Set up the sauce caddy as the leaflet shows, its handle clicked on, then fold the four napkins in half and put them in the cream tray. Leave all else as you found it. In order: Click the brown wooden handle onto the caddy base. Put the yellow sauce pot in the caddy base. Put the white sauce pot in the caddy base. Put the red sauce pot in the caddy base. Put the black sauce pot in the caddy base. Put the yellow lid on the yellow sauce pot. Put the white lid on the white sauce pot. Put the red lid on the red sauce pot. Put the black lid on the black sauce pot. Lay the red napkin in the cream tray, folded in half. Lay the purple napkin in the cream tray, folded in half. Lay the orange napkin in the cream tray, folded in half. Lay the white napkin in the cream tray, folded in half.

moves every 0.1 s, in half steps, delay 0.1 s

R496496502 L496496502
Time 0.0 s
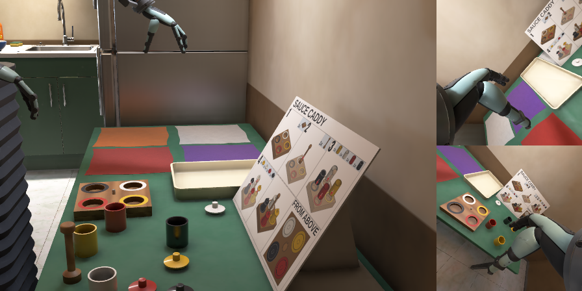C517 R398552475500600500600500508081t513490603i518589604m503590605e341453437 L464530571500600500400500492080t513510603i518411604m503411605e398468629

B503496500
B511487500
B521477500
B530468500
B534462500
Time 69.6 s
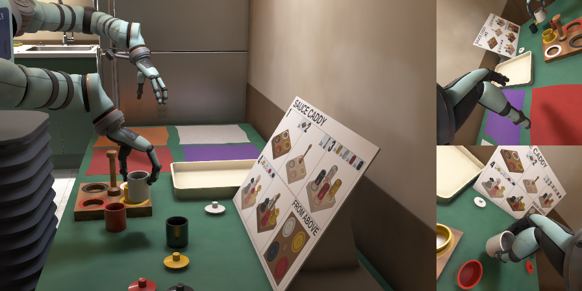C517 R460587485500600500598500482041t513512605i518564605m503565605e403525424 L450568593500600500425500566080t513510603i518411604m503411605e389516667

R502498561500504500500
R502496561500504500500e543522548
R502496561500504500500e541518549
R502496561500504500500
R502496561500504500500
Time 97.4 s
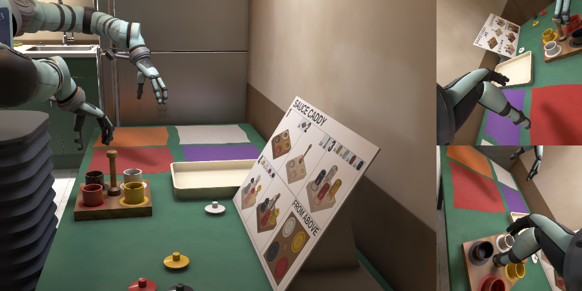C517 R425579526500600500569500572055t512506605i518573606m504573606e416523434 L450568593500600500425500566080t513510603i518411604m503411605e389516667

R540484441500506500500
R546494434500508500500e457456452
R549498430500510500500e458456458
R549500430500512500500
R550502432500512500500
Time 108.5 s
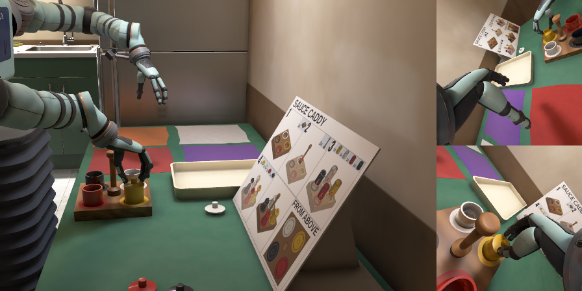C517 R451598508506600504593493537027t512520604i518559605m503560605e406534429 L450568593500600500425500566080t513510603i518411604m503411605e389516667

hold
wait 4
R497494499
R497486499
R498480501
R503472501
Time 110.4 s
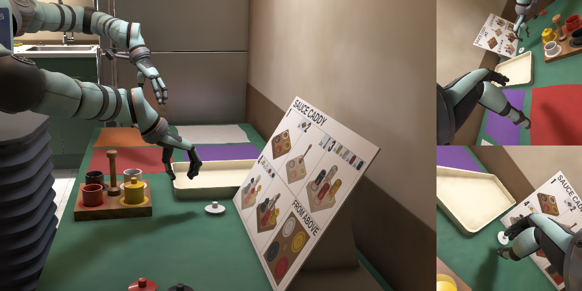C517 R484596508506600503596494527027t512520604i518559605m503560605e419531441 L450568593500600500425500566080t513510603i518411604m503411605e389516667

R571512500499506498500
R557518499499506498500
R544524499499504498500
R526528499
R511530499499502498500
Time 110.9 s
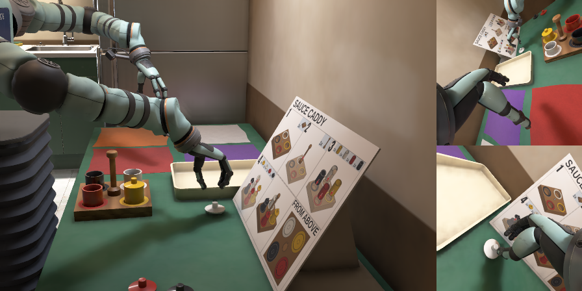C517 R499603507506600502597494523027t512520604i518559605m503560605e424535451 L451568593500600500425500566080t513510603i518411604m503411605e389516667

R502526499
R499522498
R497520499500500500500
R497518499
R497516499e503504512
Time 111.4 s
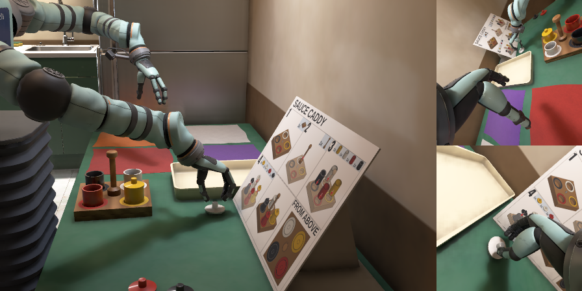C517 R499610507506600502597494523027t512520604i518559605m503560605e423539454 L450568593500600500425500566080t513510603i518411604m503411605e389516667

R497514499
R497508499
hold
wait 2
Rt500505500i500495500m500495500
hold
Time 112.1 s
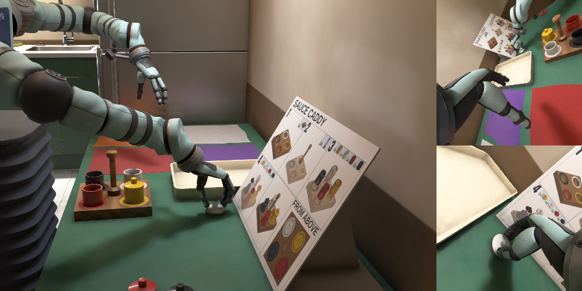C517 R499612507506600502597494523027t512520604i518559605m503560605e424539455 L450568593500600500425500566080t513510603i518411604m503411605e389516667

Ri500495500
Rt500504500i500495500m500495500
Rt500503500i500495500m500495500
Rt500503500i500495500
Rt500504500i500495500m500495500
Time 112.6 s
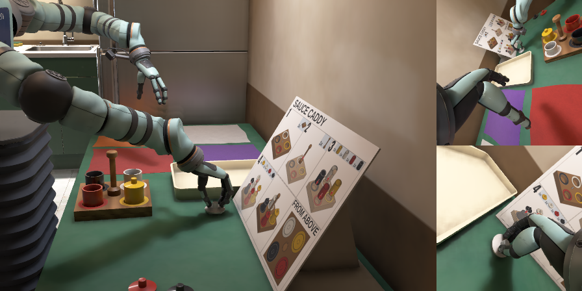C517 R499612507506600502597494523013t513526604i518551605m503552605e424539455 L450568593500600500425500566080t513510603i518411604m503411605e389516667

Rt500504500i500495500m500495500
Rt500504500i500494500m500495500
Rt500501499i500498499m500500499
Rt501506498i499497498m500499499
hold
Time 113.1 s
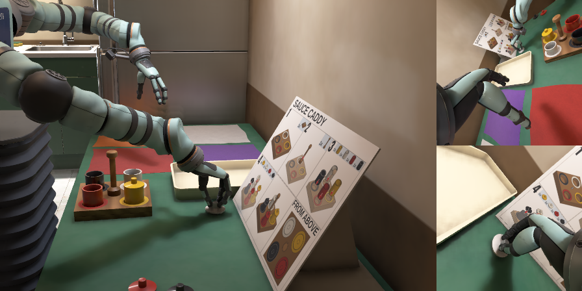C517 R499612507506600502597494523008t513527604i518547605m503549605e424539455 L450568593500600500425500566080t513510603i518411604m503411605e389516667

Ri499497499m500498500
Rt500504499
hold
Rm501498499
hold
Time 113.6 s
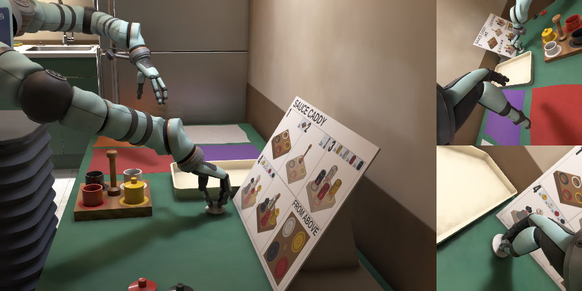C517 R499612507506600502597494523007t513528604i517547606m503548606e424539455 L450568593500600500425500566080t513510603i518411604m503411605e389516667

R497492499
R497486499
R498480501
R498472501
R497462499
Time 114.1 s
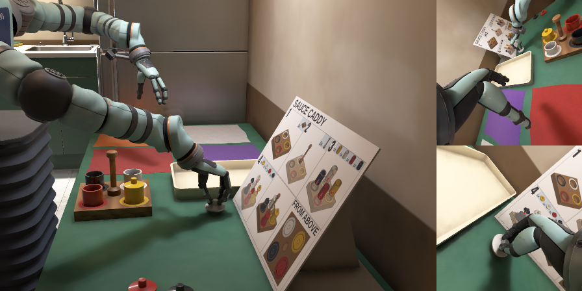C517 R499609507506600501597494523007t513528604i517547605m504548605e424537454 L450568593500600500425500566080t513510603i518411604m503411605e389516667

R496454500
R490454502500502500500
R483456506
R470462512500504500500
R458470518500508500500
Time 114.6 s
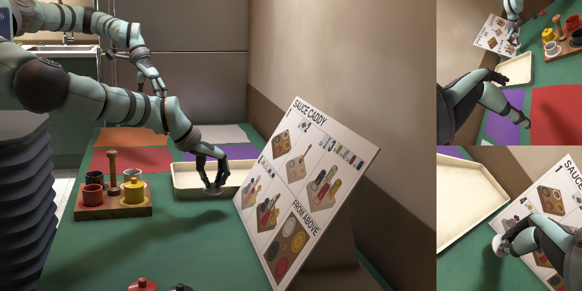C517 R497598508506600501598494521007t513528604i517547605m504548605e423533449 L450568593500600500425500566080t513510603i518411604m503411605e389516667

R449480522501508502500t500505499
R443488525501508502500t500506499m500497499
R440490527500510500500e497504499
R440488527500510500500
R440490527498508501500
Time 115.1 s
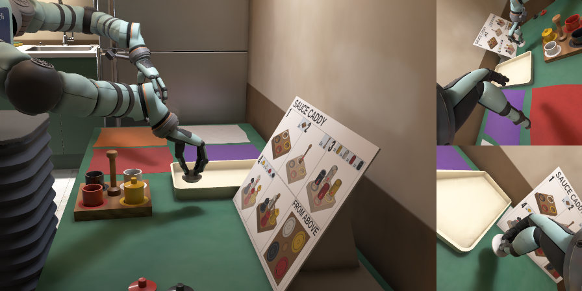C517 R480594516507600501599493512007t513528605i517547605m504548606e422534447 L450568593500600500425500566080t513510603i518411604m503411605e389516667

R440492527498510501500
R440490527501510502500
R440490527501510502500
R440490527500510500500
R440490527500510500500e504516522
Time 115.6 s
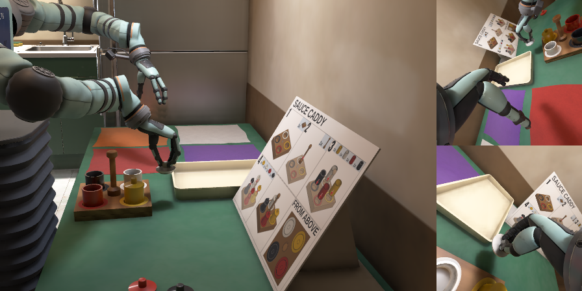C517 R465592523506600501600494503007t513528605i517547605m504548606e421539450 L450568593500600500425500566080t513510603i518411604m503411605e389516667

R440490528498508501500
R441490526498508501500
R447494523501508502500
R458500518501508502500
R468508513
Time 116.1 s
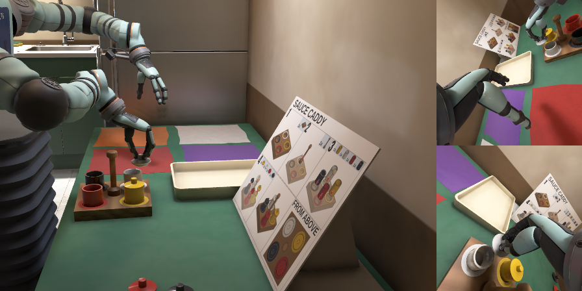C517 R450590530506600501600494495007t513528605i517547605m504548606e421545457 L450568593500600500425500566080t513510603i518411604m503411605e389516667

R481514507
R490516502500502500500
R496514500
R497508499
R497502499
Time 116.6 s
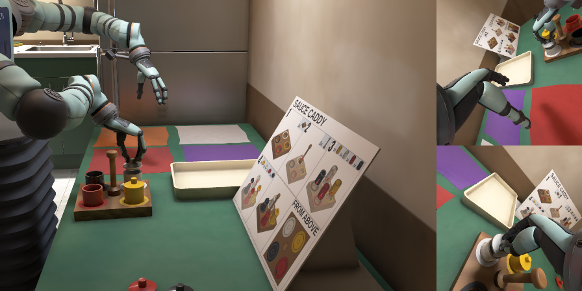C517 R447595532506600500600494493007t513528605i517547605m504548606e420548458 L450568593500600500425500566080t513510603i518411604m503411605e389516667

hold
hold
R499498498498500501500
R499498498495500503500
R499498498495500504500
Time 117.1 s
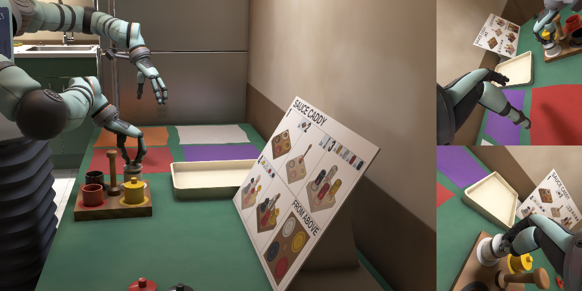C517 R447595532504600498600496493007t513528605i517547605m504548606e420548459 L450568593500600500425500566080t513510603i518411604m503411605e389516667

R499498498497500504500
R499502498
R497504499e505496502
R496504497
R499504498
